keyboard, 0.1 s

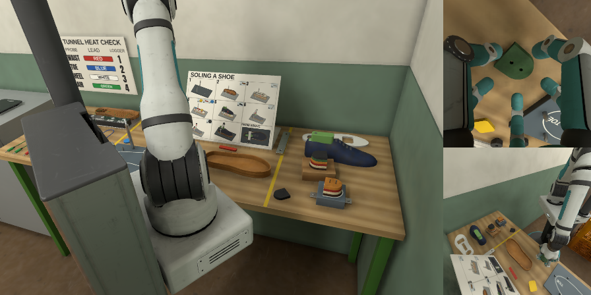R -184 658 871, 0 100 0, -81 0 58, 67, tips 0 -41 147, 39 -13 147, 24 34 147, -24 34 147, -39 -13 147. Camera 692, -4 54 84, 100 8 0

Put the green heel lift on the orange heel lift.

> f6
